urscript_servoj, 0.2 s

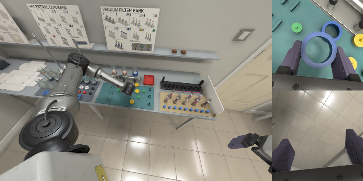R joints 105 37 -86 110 106 -98 74, 464 -138 1199, 0 0 -100, 0 -100 0, 94. L joints 73 73 -109 116 35 -89 -44, 394 506 887, 14 66 -74, 98 -22 0, 55. Torso joints 376. Head 55 54. Camera 201 60 1516, 33 48 -81, 82 -57 0
servoj([1.8307, 0.6538, -1.5003, 1.9124, 1.8438, -1.7135, 1.2853]) # right
rq_move(0) # right
servoj([1.2714, 1.2808, -1.9104, 2.0249, 0.6132, -1.5615, -0.7741]) # left
rq_move(105) # left
set_torso([0.376])
set_head([0.9662, 0.9492])

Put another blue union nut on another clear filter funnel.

servoj([1.3516, 1.3454, -1.8500, 2.0580, 0.6634, -1.6245, -0.8887]) # left
rq_move(131) # left
